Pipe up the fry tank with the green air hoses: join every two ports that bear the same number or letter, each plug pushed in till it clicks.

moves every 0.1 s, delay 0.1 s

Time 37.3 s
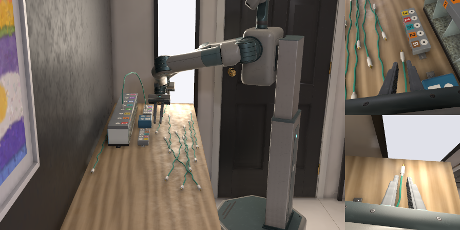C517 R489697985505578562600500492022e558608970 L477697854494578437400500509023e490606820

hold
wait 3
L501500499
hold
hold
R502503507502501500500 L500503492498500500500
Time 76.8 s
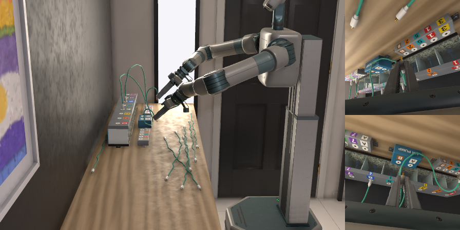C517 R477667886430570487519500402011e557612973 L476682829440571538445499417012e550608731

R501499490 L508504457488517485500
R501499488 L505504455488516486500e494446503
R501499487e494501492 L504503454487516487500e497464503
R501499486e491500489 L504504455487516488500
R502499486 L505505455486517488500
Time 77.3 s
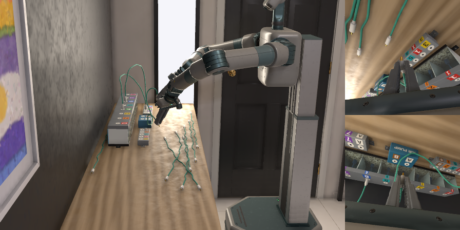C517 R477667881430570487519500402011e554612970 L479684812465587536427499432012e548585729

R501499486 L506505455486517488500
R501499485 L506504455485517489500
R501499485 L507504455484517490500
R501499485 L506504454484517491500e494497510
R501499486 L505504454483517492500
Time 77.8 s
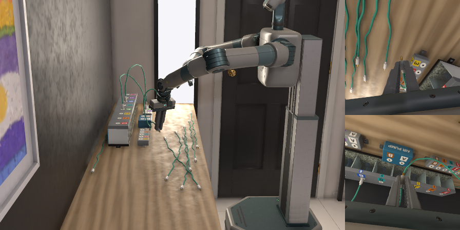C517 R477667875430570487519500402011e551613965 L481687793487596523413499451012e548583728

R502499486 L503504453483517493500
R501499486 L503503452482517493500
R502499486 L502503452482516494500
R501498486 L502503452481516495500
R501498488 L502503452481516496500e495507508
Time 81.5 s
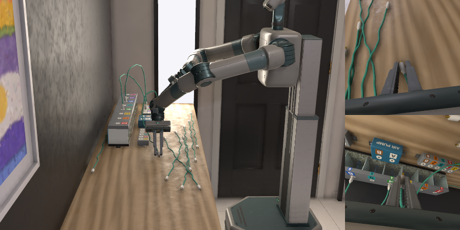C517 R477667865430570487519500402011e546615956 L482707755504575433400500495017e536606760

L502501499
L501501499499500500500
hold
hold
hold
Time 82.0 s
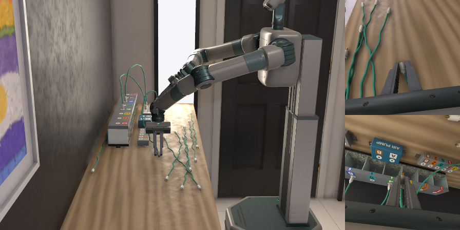C517 R477667865430570487519500402011e546615956 L482707755503570429400500495017e536609763

L501500499501500500505
hold
hold
hold
hold
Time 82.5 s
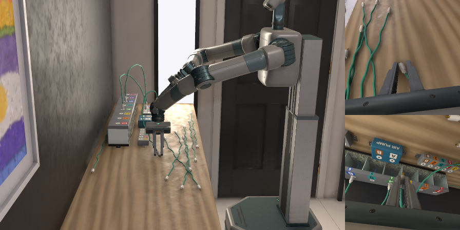C517 R477667865430570487519500402011e546615956 L482707755504571429400500495022e536609763

L501494499
L501488501
L500479510
L500473522
L500473530
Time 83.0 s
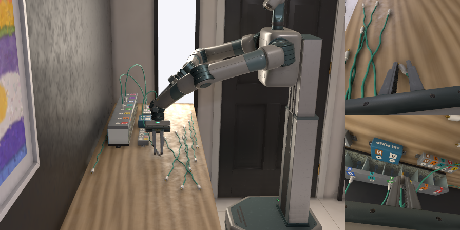C517 R477667865430570487519500402011e546615956 L482705756504571429400500495022e536607762

L500477533
L501485524
hold
hold
hold
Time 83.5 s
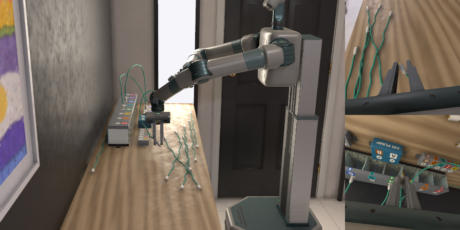C517 R477667865430570487519500402011e546615956 L482697766503571429400500495022e534603767

L501499500
hold
L501501497500498500503
L502504492500495500500
L503509485500490500500
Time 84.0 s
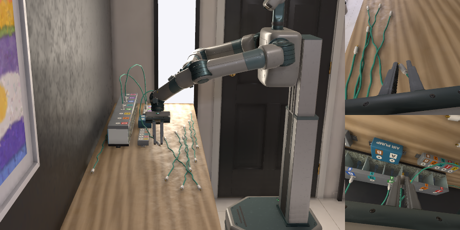C517 R477667865430570487519500402011e546615956 L482697766504571429400500495025e534603767

L504514478500485500500
L504516474500483501500
L504517474500483501500
L504516479500487501500
L504514487
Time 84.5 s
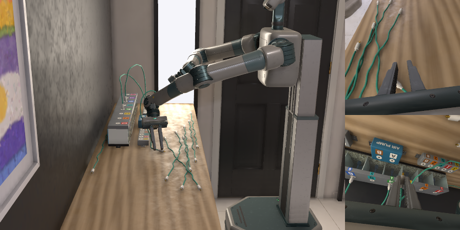C517 R477667865430570487519500402011e546615956 L482702759516571431402500478025e536611769

L503511493
L503508496499499500500
L502506497
hold
hold
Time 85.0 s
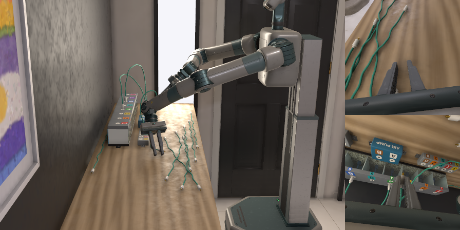C517 R477667865430570487519500402011e546615956 L483707755522571433405500469025e537616772

hold
hold
R501503505 L501497500501500500497
R502507513500502500500 L502493500
R503515526500504500500e511506516 L502485500
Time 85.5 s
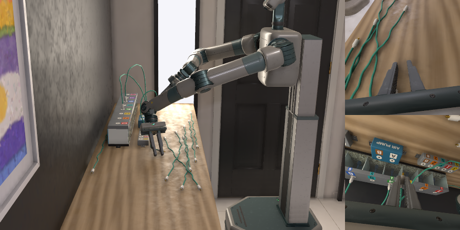C517 R477667865430570487519500402011e546615956 L483707754522570432405500469022e537616772

R503522538500506500500e517509523 L502476502
R502529547500507500500e521511526 L504469506502500501500
R499531548500508500500e521513524 L506465511503500501500
R489533541500508500500e515513514 L507463515505500502500
R478531530500508501500e506513500 L507464517506500502500
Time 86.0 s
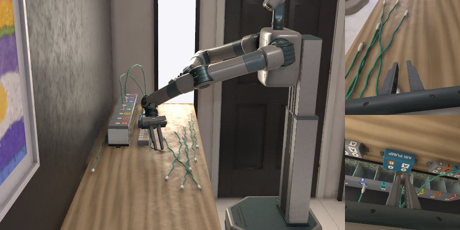C517 R477677880429570492511500401011e553619964 L484699756521572434405500470022e536608766

R467527517500507501500 L506471515
R460522508500506501500 L505479512504500501500
R458516502 L504488507
R461511501 L503493503
R470506499
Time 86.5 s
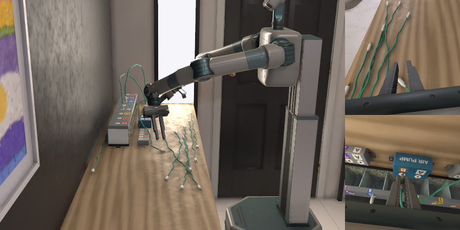C517 R464688887429570498502500400011e553623961 L485688762519576438405499470022e536599759

R479502500e491497488
R489500499e493496492
R496499500500500500500e496498495
hold
hold
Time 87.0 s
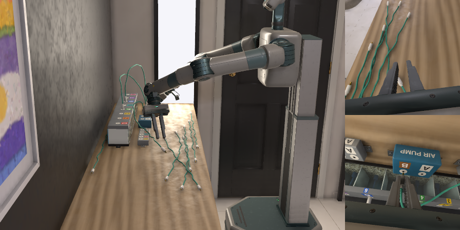C517 R455690887429570499501500400011e550623957 L486688762519576438405500470022e536599759

hold
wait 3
R500498499
hold
hold
hold
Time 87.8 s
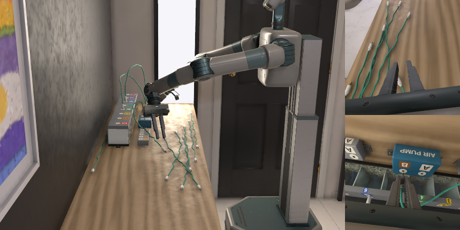C517 R455690887429570499502500400011e550623957 L486688762519576438405500470022e536599759

hold
R500501500500500501500
R500503500
R500505500
R500506500500500501500
R501506501500500500500
R502507501
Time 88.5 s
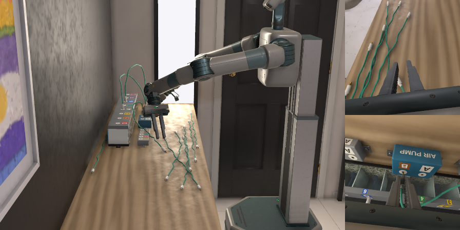C517 R454691887428570499502500400011e550624956 L486688762519576438405500470022e536599759

hold
R502505500
hold
hold
R502508501500500498500
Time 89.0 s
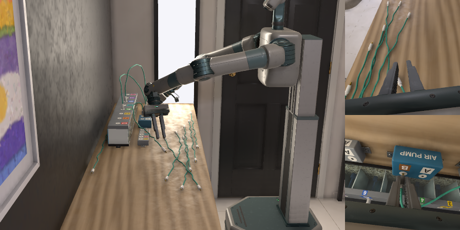C517 R454692887428569499502500400011e550625956 L486688762519576438405500470022e536599759

R503512501500500497500
R504516502501501496500
R504519502501501496500
R505523503501501495500
R505526503500500493500
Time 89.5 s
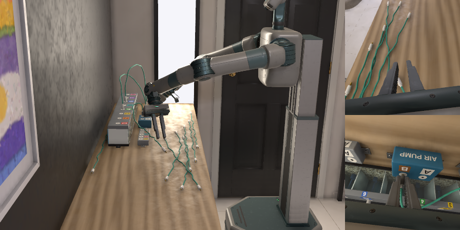C517 R454693887428569499501500400011e550625955 L486687762519576438405500470022e536599759

R506530504500500492500
R506531505501501492500
R506530505501501492500
R506529505e497503493
R505522504501501494500e497501495
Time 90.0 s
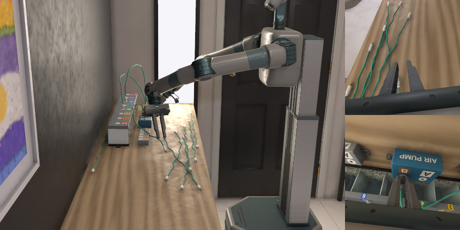C517 R454694887428570499501500400011e550626955 L486687762519577439405499470022e535599759

R504515502500500496500e498500497
R502506501500500499500e499500499
R501500500500500500500
R501498500
R501498500500500500500
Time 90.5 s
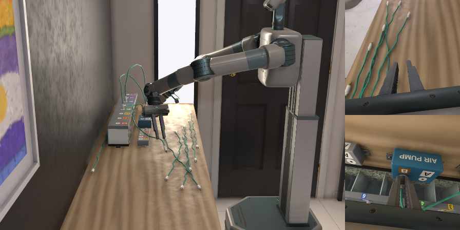C517 R454694887428569499501500400011e550626955 L485688762519576438405500470022e535599759

hold
hold
hold
hold
L502501502503499501500
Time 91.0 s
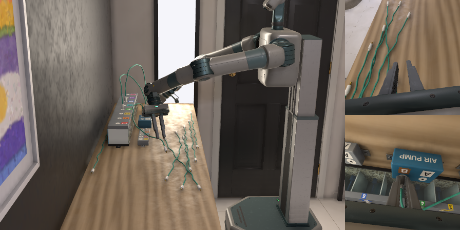C517 R454694887428569499501500400011e550625956 L485688762519576438405500470022e536599759

L503503505505499502500
L505507510510499503500e504499487
L507510514515499504500e507498478
L508513519519499506500e509497472
L509513521521499506500e512501468
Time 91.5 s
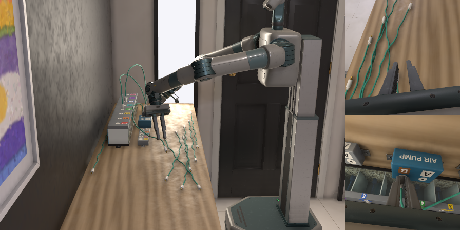C517 R454694887428570499501500400011e550625956 L486690765518582446405500469022e537598754

L509513522521499507500e514504466
L509512521521499506500e514507468
L507509517517499505500
L505506513513499504500
hold
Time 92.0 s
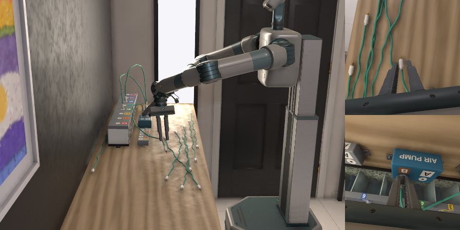C517 R454694887428570499501500400011e550625956 L489695773510595471405500468022e542598741

hold
hold
hold
hold
L502505499499500500500
L503510497497500499500
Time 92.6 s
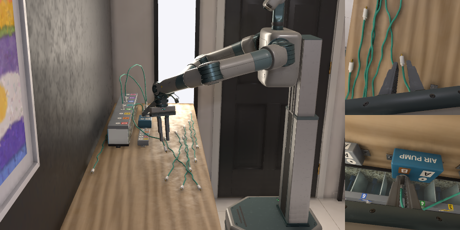C517 R454694887428570499501500400011e550625956 L490696775508597477406500467022e544599738

L504518496495500499500
L504521495495500498500
L504521495496500499500
L504517495
L503512497
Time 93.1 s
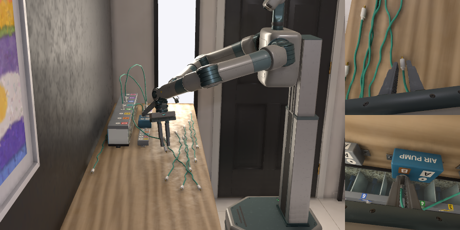C517 R454694887428570499501500400011e550625956 L491703773510595472406500467022e543603741

L502508498
L502505499
hold
hold
hold
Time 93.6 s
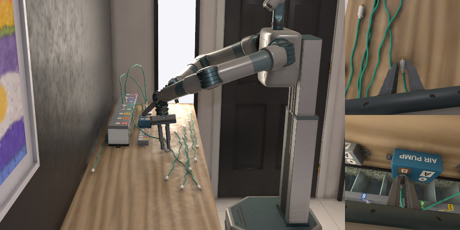C517 R454694887428570499501500400011e550625956 L491707772510595471406500467022e543605741

L501499500500500500478
hold
hold
hold
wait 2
R501498500500500501512 L501495500502500501500
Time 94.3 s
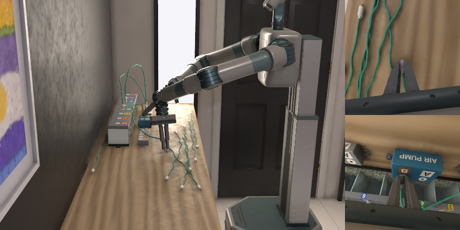C517 R454694887428570499501500400011e550625956 L491707772510595471406500467010e543605742

L501491501504500501500
R503496500 L500483503509500503500
R506495499 L500477505514499505500e512487472
R511490500 L499470508518497506500
R516485500 L499466512519495507500
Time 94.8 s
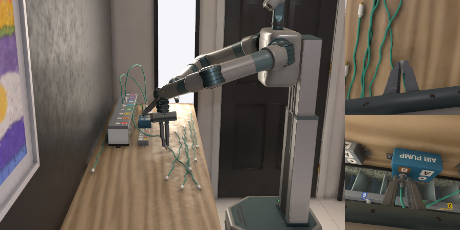C517 R455693887428569499501500400023e551625956 L491702773506598481406500467010e545603736

R523478500 L499463516520494507500
R528473501 L499462519519493507500
R535468501e505486518 L499461520519493508500
R539464500 L498461521519493508500
R537460501 L498461523519493509500
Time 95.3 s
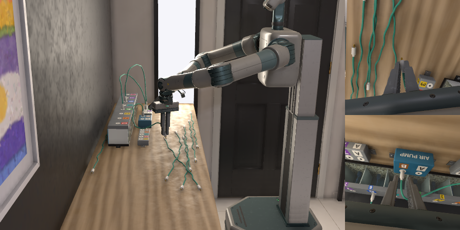C517 R465684887427569499501500400023e553622962 L490687780496600508409500459010e554598722

R532459500 L498463525519493509500e518495478
R521464501 L498470534519493510500
R512471500 L497477543519493510500
R505482501 L497485554519493510500
L497491560518492510500
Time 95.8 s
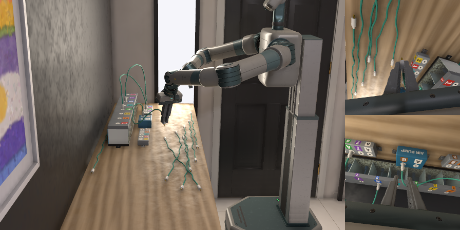C517 R475669887427569499501500400023e554616967 L488675793481593531414500450010e561597713

L498496556515491509500
L498497547512489509500e495515509
L498498539510488508500
L498499534509487507500
L497502532508487506500
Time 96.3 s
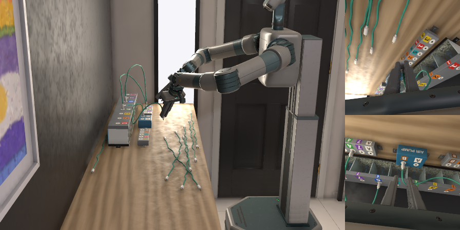C517 R475668888428569499501500400023e554615968 L487674811466584543421500439010e560603715

L496505530507487505500
L495507529506487505500
L495509528505487505500
L493511527504487505500
L492513525503487504500
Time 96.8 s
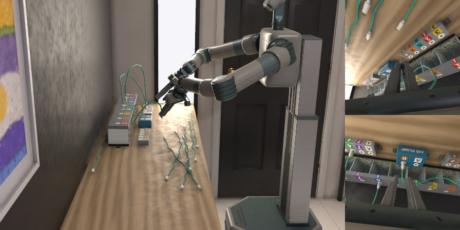C517 R475668888428569499501500400023e554615968 L484676823452577543433501426010e558613721

L492515523502487503500
L491516522501487503500
L488516518501487503500
L484516513501487503500e493523529
L481517510501487503500e494521528
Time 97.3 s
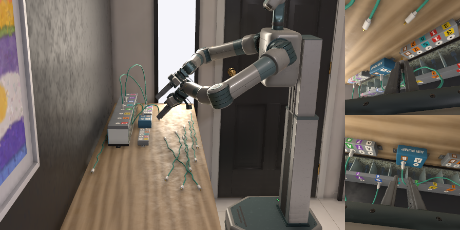C517 R475668888428569499501500400023e554615968 L480683833441573535449500414010e555625732

L479518508501486503500e495521529
L472519506501483502500e493522536
L464521504501480501500e491521543
L459518503500484501500
L460514503500490501500
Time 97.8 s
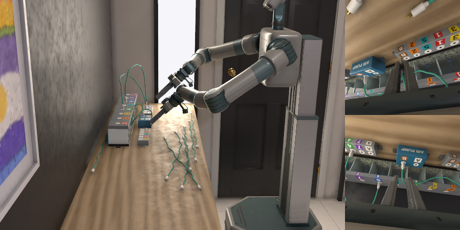C517 R475668888428569499501500400023e554615968 L470690836434571524467501406010e552633744

L468508502
L476504502
hold
L494499500500500500500
hold
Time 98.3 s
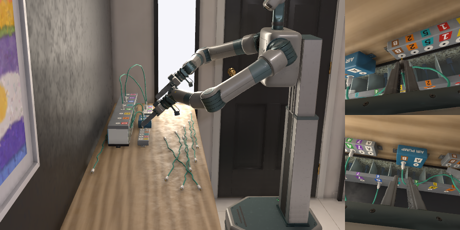C517 R475668888428569499501500400023e554615968 L457695837431571517476500403010e549635754

hold
L501499500
hold
hold
hold
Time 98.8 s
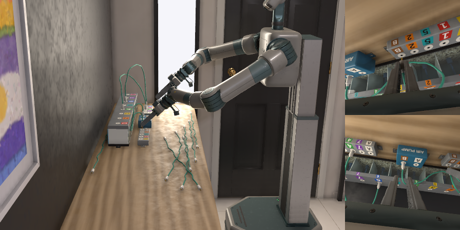C517 R475668888428569499501500400023e554615968 L456694837431571517476500403010e549635755

hold
L502501499500500502500
L503503499501500503500
L503505498501500503500
L502506498
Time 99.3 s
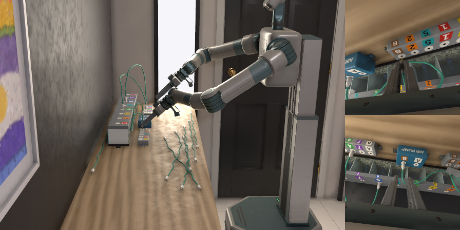C517 R475668888428569499501500400023e554615968 L457695837430569518476500403010e550636754

L501506498500500501500
L501507499499500500500
hold
L501504499
L501504499500500499500
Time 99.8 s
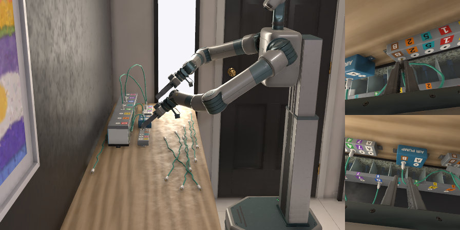C517 R475668888428569499501500400023e554615968 L457697837429568518476500403010e551638754

hold
hold
L502508498499500498500
L503512498
L503516497499499497500e498501505
L504519496499499496500
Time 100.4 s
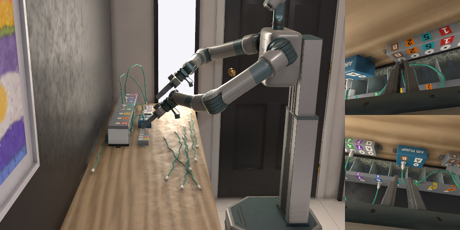C517 R475668888428569499501500400023e554615968 L457698837429569518475500403010e551638754

L504523495498499495500
L505527495498499493500
L505531494497499492500
L506534493
L506533493497499492500
